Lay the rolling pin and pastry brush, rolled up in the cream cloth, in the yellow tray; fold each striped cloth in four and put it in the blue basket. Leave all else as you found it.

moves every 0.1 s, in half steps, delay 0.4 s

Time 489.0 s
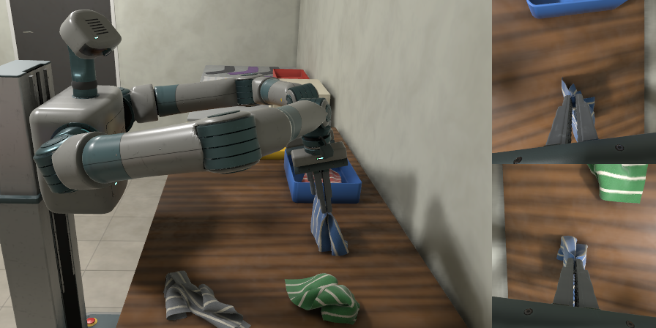C522 R553642516524597506403524501003e492570440 L551643543524597494597476500008e505588626

R446546501500498487500e500558473 L448544501500502487500e500672492
R451544504501498489500e511620472 L455542503500500487500e492674486
R459540502500500492500e513674473 L461538503500498487500e486642479
R466534499499502490500e508680483 L465534502501498489500e484610482
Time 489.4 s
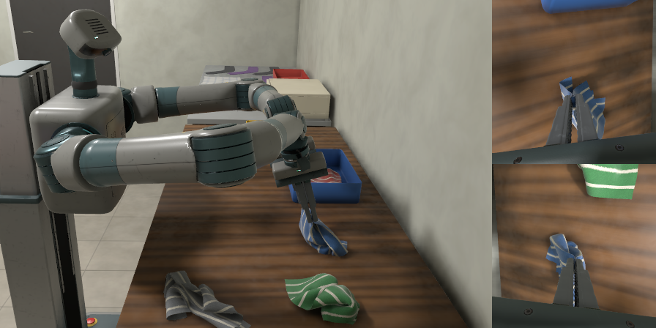C522 R544650516531595506405531500003e490573435 L542650543531595494595469499008e504597630

R466532497499502490500e500674494 L463534500501498489500e481598485
R460538499500502487500e492666500 L457538502501500489500e477598484
R454542499500500487500e483660507 L452542501501500489500e472602481
R450544500500500487500e478650511 L448544501500500487500e468600482
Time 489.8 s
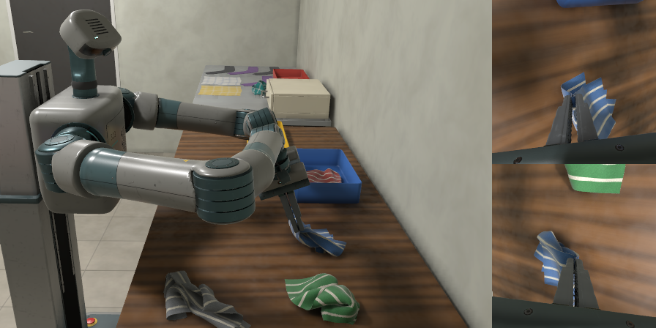C522 R537657517536593506407537500003e492595431 L536657543538592493593462499008e503622627

R452538499499500488500e477626513 L452538499499500490500e468586484
R456530500499502490500e479596512 L459532502500500492500e472564491
R469520501e484562511 L473520502500500494500e482540497
R482510501 L484512503
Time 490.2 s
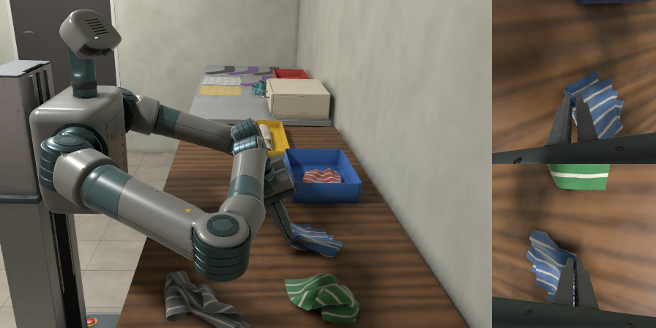C522 R531663517543590507410543500003e489621431 L528663543543590494590457499008e499638624

R492502502499500498500
hold
R498498501
hold
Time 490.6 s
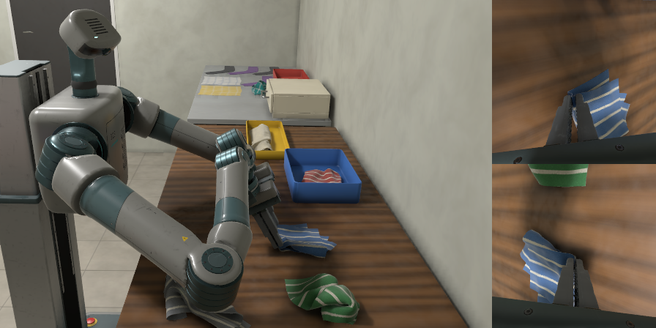C522 R525668517547588506412547501003e486633432 L523668544547588493588453499008e495647623

hold
R498498501500500500519 L498498501500500500513
R496494501
R494490502
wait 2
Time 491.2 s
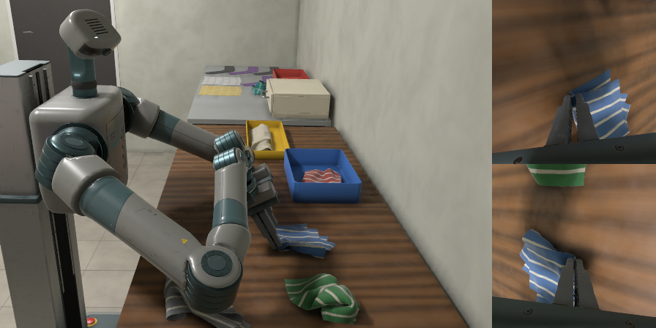C522 R525668517547588506412547501003e486634432 L523668544547588493588453499009e495647623

hold
hold
hold
hold
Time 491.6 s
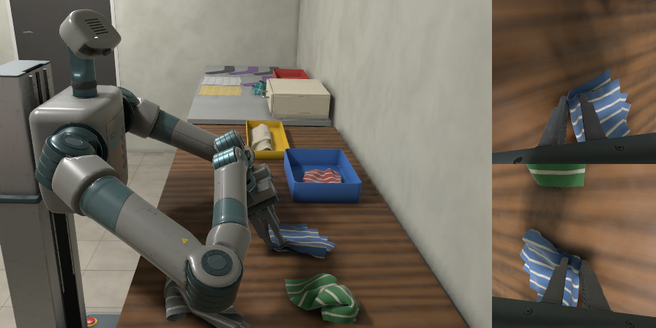C522 R524667517547588506412547501022e487633432 L523668544547588494588453499021e495647623

R496484501497494503506 L497482505501506504508e507482508
R496468499492486507500 L494468508505514509500e516460512
R495452497489476512500 L492452515508524514500e525432528
R497446497487468514500 L492446523511532516500e528410538
R499450498486462517500 L494448529513538517500e525402551
R501456498486460517500e513444496 L494454531513540517500e518402555
R502462499486458517500e511436495 L495458533513540517500e513406552
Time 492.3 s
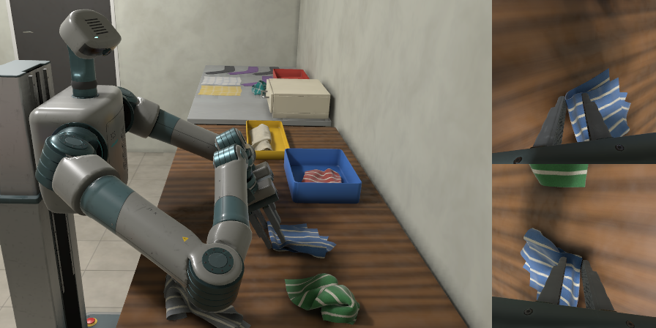C522 R524664516545589506411545496028e488630433 L523665544544589493589455494029e497642625

R504464499486458517500e509436495 L495460533511542518500e509406552
R504466499487458514500e510434497 L495462533511542516500e502412549
R506468500487460514500e508436500 L496464535511542516500e501410546
R509474504487460512500e510446507 L496468535512542511500e496420545
